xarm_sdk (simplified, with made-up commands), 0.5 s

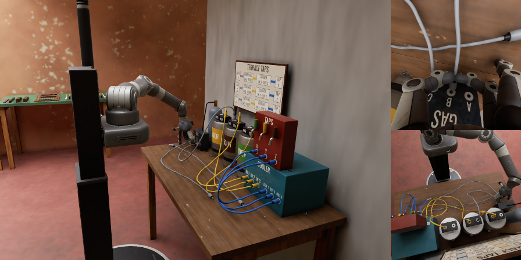R 599 492 44, 20 -12 -97, -7 99 -14, 0, tips 0 -14 159, 30 95 177, 0 6 159, -30 94 177. Base. Camera -152 -1258 696, 40 87 -28, 91 -41 2
arm.set_servo_cartesian([598.7, 491.9, 43.9, -171.8, 11.0, -174.1])
arm.set_gripper_position(0)
arm.move_thumb(0.0, -13.6, 158.8)
arm.move_index(30.3, 94.6, 176.7)
arm.move_middle(0.0, 6.0, 159.1)
arm.move_ring(-30.3, 94.4, 176.6)
base.move(0.0, 0.0, 0.0)

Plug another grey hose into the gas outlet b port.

arm.set_servo_cartesian([605.5, 490.3, 44.6, -171.9, 11.2, -174.2])
arm.move_thumb(0.0, 5.7, 145.7)
arm.move_index(30.3, 94.5, 176.8)
arm.move_middle(0.0, -20.2, 139.8)
arm.move_ring(-30.3, 94.3, 176.7)
